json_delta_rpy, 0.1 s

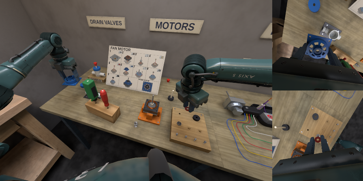R 436 -165 162, 9 -26 -96, -85 -53 6, 21. L 533 471 174, 0 0 -100, 8 -100 0, 67. Base. Head 10 41. Camera 112 14 512, 74 13 -66, 17 -99 0

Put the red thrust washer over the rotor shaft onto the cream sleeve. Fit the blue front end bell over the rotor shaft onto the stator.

{"right": {"position": {"x": 7.4, "y": 17.1, "z": 8.2}, "rotation": {"roll": 1.3, "pitch": 1.0, "yaw": 3.7}, "grip": 0.11}, "left": {"position": {"x": 9.7, "y": -19.7, "z": 10.3}, "rotation": {"roll": -0.3, "pitch": -0.2, "yaw": -1.1}, "grip": 0.53}}
